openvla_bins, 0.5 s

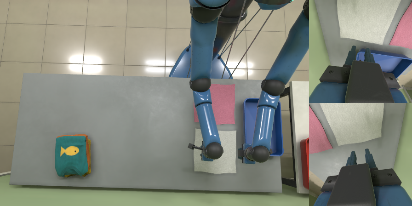R 259 255 1257, -1 21 98, -7 98 -21, 29. L 459 269 1257, -1 20 98, 7 -98 20, 29. Base. Camera 1452, 1 -17 -99

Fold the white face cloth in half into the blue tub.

128 134 163 128 128 128 80 128 134 163 128 128 128 80 128 128 128
